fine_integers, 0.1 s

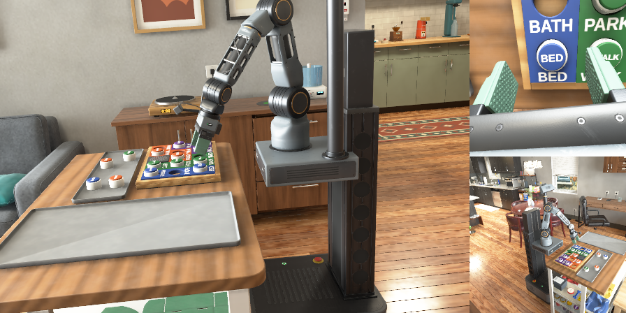R 390 164 911, 39 5 -92, 14 -99 0, 78. Base. Camera 337 1561 1291, -4 -96 -29, -100 6 -7
38967,16430,91078,-30430,-2149,-6315,7750,0,0,0

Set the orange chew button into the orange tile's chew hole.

37475,16174,94149,-30305,-253,-8008,8110,4,0,-2
